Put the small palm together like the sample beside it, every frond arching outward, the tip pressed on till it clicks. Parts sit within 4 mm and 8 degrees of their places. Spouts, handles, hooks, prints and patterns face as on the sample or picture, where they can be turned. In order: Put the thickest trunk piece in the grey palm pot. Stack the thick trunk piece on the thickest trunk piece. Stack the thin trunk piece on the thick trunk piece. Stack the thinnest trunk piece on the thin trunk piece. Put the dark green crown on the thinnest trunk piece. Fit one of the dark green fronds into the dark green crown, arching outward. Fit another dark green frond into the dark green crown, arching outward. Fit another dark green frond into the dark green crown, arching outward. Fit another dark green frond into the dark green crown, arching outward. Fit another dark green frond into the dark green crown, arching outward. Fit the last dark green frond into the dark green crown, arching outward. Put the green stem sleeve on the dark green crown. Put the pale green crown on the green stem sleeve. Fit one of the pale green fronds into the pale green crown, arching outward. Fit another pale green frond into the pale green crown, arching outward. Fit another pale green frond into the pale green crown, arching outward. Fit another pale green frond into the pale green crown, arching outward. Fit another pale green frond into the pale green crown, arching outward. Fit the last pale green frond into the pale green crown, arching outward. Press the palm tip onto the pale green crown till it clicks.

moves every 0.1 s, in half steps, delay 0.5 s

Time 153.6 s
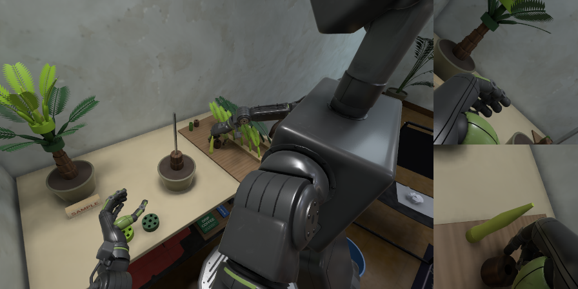C541 R518676455502598517400501509033t515514624i515580625m506544575r490540566l479539559e614608441 L453634337539508592592501461058t515489624i521417626m504417625r487416622l472415609e499605229

Rt500504500i500495500
Rt500504500i500495500
Ri500495500
Rt500504500i500495500
Rt500501500i500499500
Rt501506499i501494499m500500499r500500499
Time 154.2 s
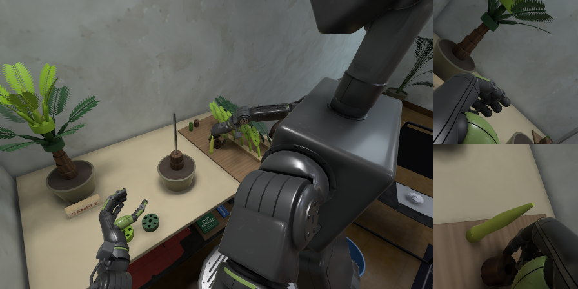C541 R518676455502598517400501509026t515519624i515575625m506544574r490540566l479539559e614608441 L453634337539508592592501461058t515489624i521417626m504417625r487416622l472415609e499605229

Rt501511497i502489497m500500497r500500497l501500498
Rt501514497i502486497
Ri501487497m500500497r500500497l501501497
Rt501514497i501486497m500500497r500500497
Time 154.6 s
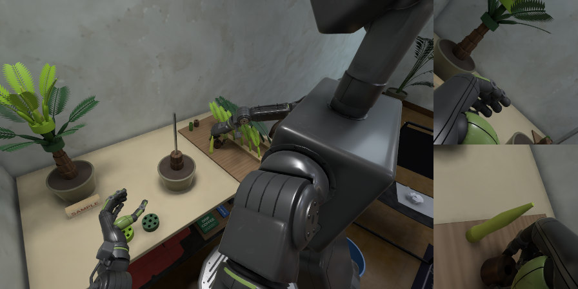C541 R518676455502598517400501509021t515521624i515571625m506544574r490540566l479539559e614608441 L453634337539508592592501461058t515489624i521417626m504417625r487416622l472415609e499605229

Rm500500497l500500497
Rm500500497r500500497l500500498
R501496498
R500484500m500500497r500500497l500501498
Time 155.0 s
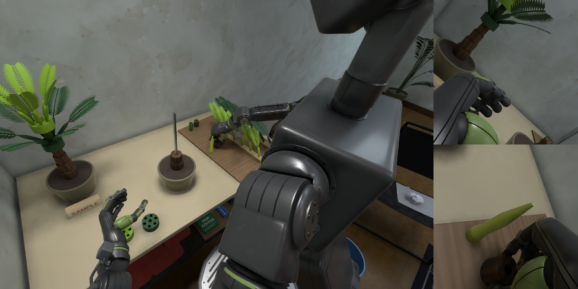C541 R518676455502598517400501509019t515523624i516570625m506544572r490540564l479539558e614608441 L453634337539508592592501461058t515489624i521417626m504417625r487416622l472415609e499605229

R500470500
R498458499
R495446496m500500497r499501498l500501498
R485426494500498500500
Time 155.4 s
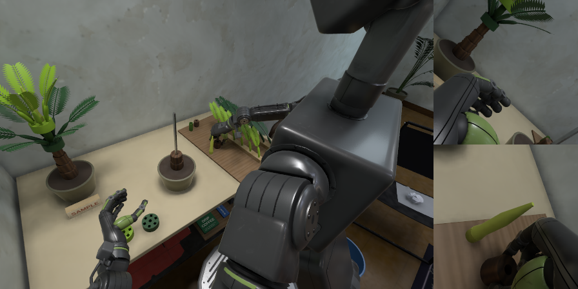C541 R518676455502598517400501509018t516523624i515570625m506544569r491540561l479539555e614608441 L453634337539508592592501461058t515489624i521417626m504417625r487416622l472415609e499605229

R474410489500496500500
R464402482500496500500t500514497m500501499r500502499l500501499
R458396477500496500500
R454396471500496500500
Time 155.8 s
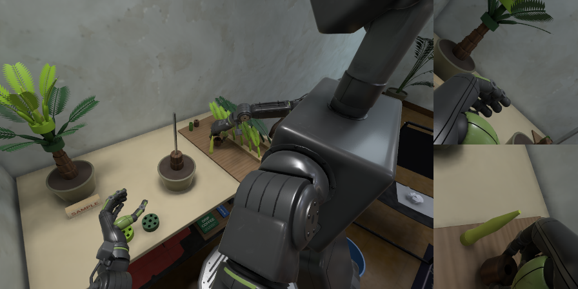C541 R518671455502598517400501509018t516523624i515570625m506544566r491540558l479540553e614606443 L453634337539508592592501461058t515489624i521417626m504417625r487416622l472415609e499605229

R451400468500496500500
R449404462500494500500e426484516
R448406460
R447406457500496500500
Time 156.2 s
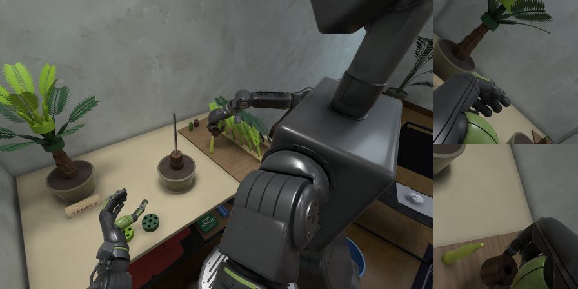C541 R512653453502598517400500507019t516523624i515570625m506544563r490541557l478541551e611602446 L453634337539508592592501461058t515489624i521417626m504417625r487416622l472415609e499605229

R446408455500494500500
R447412451
R448412449500496500500
R447412446500496500500
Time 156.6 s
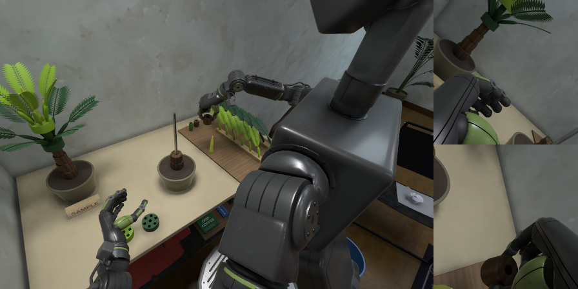C541 R501631446501598518400500504019t515523624i515570625m506545563r490542556l478542551e598599449 L453634337539508592592501461058t515489624i521417626m504417625r487416622l472415609e499605229

R448414445500496500500
R448418445500496500500
R450422445501496503500
R457432449501496503500
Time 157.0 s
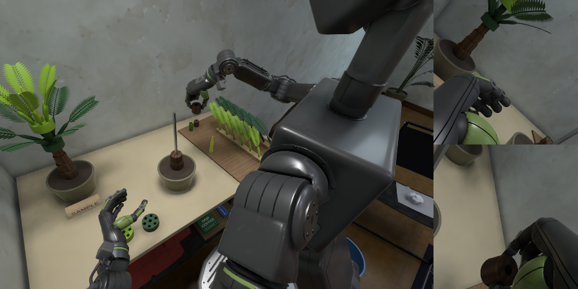C541 R490613437501598517400500501019t515523624i515570625m506545563r490542556l478542551e578594450 L453634337539508592592501461058t515489624i521417626m504417625r487416622l472415609e499605229

R466444457
R479460469
R486474481
R495488491
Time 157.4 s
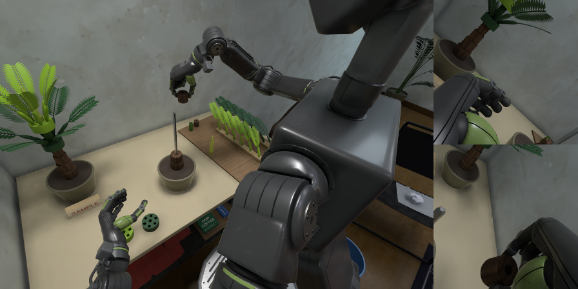C541 R476592424501599517400501498019t515523624i515570625m506545563r490542556l478542551e557584446 L453635337539508592592501461058t515489624i521417626m504417625r487416622l472415609e499605229

R501496498
hold
hold
R510498487
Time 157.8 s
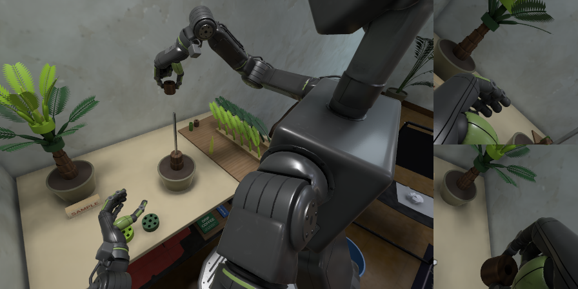C541 R468580414500598518400500496019t515523624i515570625m506545563r490542556l478542551e545576440 L453635337539508592592501461058t515489624i521417626m504417625r487416622l472415609e499605229

R516498472
R520500463
R522504459
R522510459498498499500
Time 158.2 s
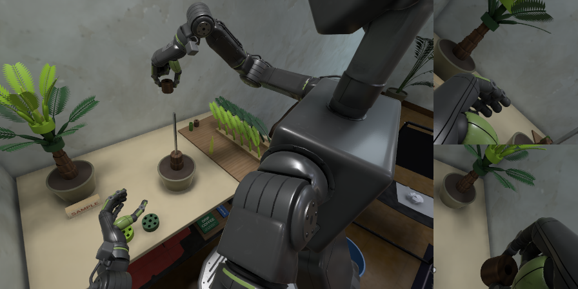C541 R467579413499598518400500496019t515523624i515570625m506545563r490542556l478542551e544574439 L453635337539508592592501461058t515489624i521417626m504417625r487416622l472415609e499605229

R522516464e500494500
R519526471e509494508
R513534480e508504506
R509534489
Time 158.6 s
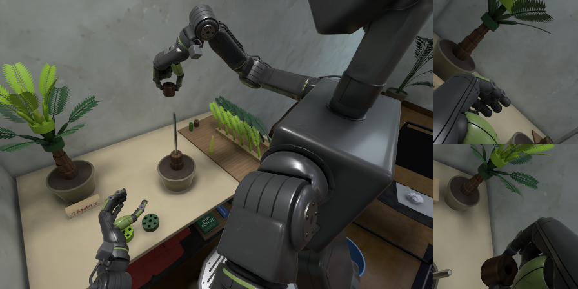C541 R470579406499598518400500496019t515523624i515570625m506545563r490542556l478542551e543575438 L453635337539508592592501461058t515489624i521417626m504417625r487416622l472415609e499605229

R506526496
R503514499
hold
hold
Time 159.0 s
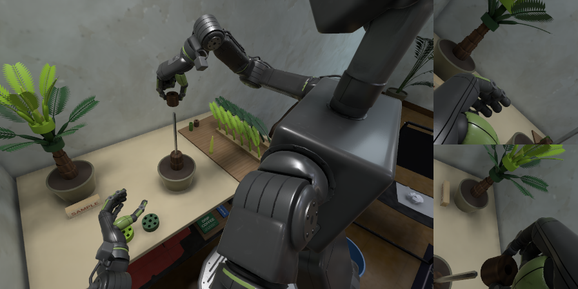C541 R473584399499599517400500495019t515523624i515570625m506545563r490542556l478542551e543575439 L453634337539508592592501461058t515489624i521417626m504417625r487416622l472415609e499605229

R504496502
hold
hold
hold
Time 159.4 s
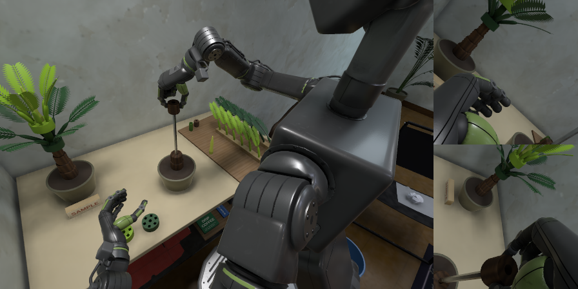C541 R474589398499599517400500495019t515523624i515570625m506545563r490542556l478542551e545578439 L453635337539508592592501461058t515489624i521417626m504417625r487416622l472415609e499605229

R504496502
hold
R504498502
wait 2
R504500502
R504504502
R503508499
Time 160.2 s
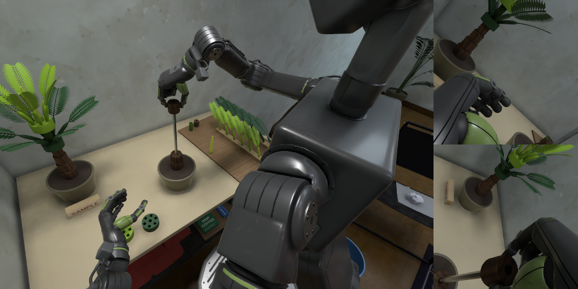C541 R474589398499599517400500495019t515523624i515570625m506545563r490542556l478542551e545578439 L453635337539508592592501461058t515489624i521417626m504417625r487416622l472415609e499605229

R503510499500502500500
R503510499
R504510500
R504510502
R502508501
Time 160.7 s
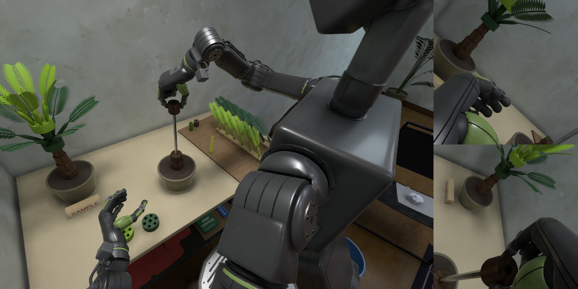C541 R474590398499599517400500495019t515523624i515570625m506545563r490542556l478542551e545579439 L453635337539508592592501461058t515489624i521417626m504417625r487416622l472415609e499605229

R502508501
R503510499
R504510500
hold
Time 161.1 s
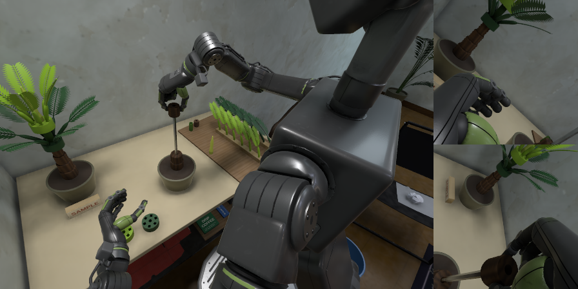C541 R474593398500599517400500496019t515523624i515570625m506545563r490542556l478542551e546580439 L453635337539508592592501461058t515489624i521417626m504417625r487416622l472415609e499605229

hold
hold
R502498501498500499500t501512498i501488497r500501500
R503500503494500499500t501510498i501490498
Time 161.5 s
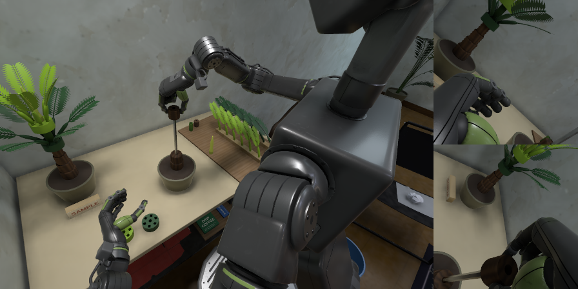C541 R474595398500599517400500496019t515523624i515570625m506545563r490542556l478542551e546582439 L453635337539508592592501461058t515489624i521417626m504417625r487416622l472415609e499605229

R503500503487500501500t501509498i501491498
R503502503480500500500
R504504506474502500500t500508498i501492498
R504506506470502500500t500508499
R504508506468502499500t500507499
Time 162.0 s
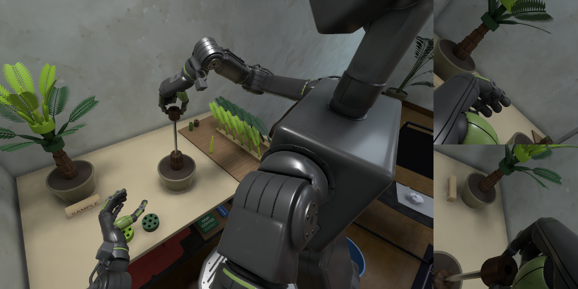C541 R474596398500599516400501496019t515523624i515570625m506545563r490543556l478542551e546582439 L453635337539508592592501461058t515489624i521417626m504417625r487416622l472415609e499605229

R502512505466502498500l500500501
R502524505466502498500t501507499i501493499
R504542506465500500500m500500501
R504550506471500501500
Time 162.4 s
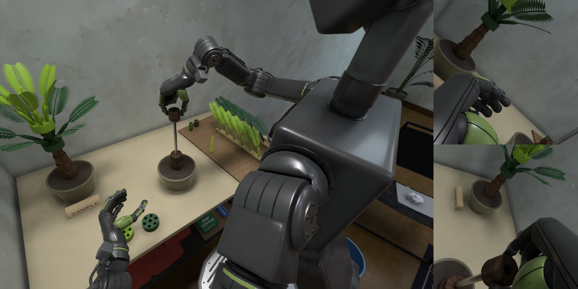C541 R474597398500600499400500496019t515523624i515570625m506545563r490543556l478542551e549586440 L453635337539508592592501461058t515489624i521417626m504417625r487416622l472415609e499605229

R502552505478502499500r500500501l501499500
R503554503487502499500
R504560502496500500500
R502564501
